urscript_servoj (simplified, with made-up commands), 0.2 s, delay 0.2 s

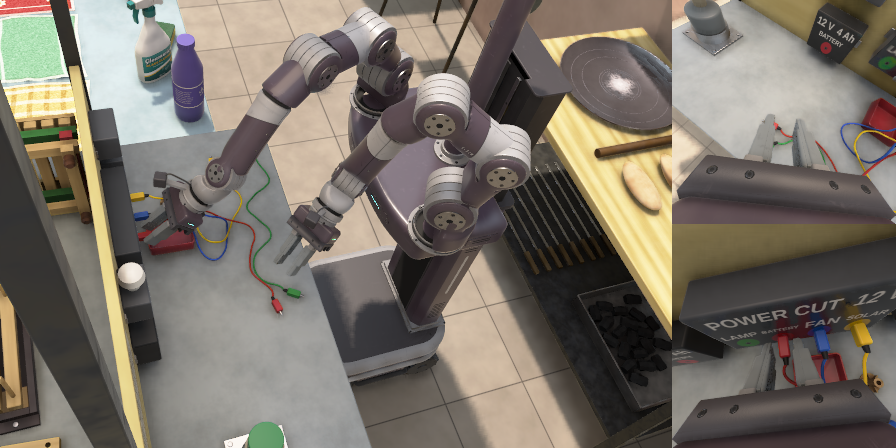R joints -26 35 36 67 89 -18 109, 632 12 108, 71 0 -70, 0 -100 0, 27. L joints -29 -19 65 116 76 -37 154, 380 164 127, 62 33 -71, 47 -88 0, 27. Torso joints 672. Base. Camera 669 806 1324, -29 -49 -82, -94 31 14
right: servoj([-0.4524, 0.6050, 0.6364, 1.1662, 1.5607, -0.3175, 1.9108])
right: rq_move(181)
left: servoj([-0.5005, -0.3301, 1.1269, 2.0233, 1.3258, -0.6512, 2.6964])
left: rq_move(181)
set_torso([0.672])
set_base([0.000, 0.000, 0.0000])

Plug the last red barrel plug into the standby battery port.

right: servoj([-0.4659, 0.5392, 0.6672, 1.2102, 1.5564, -0.3322, 1.9330])
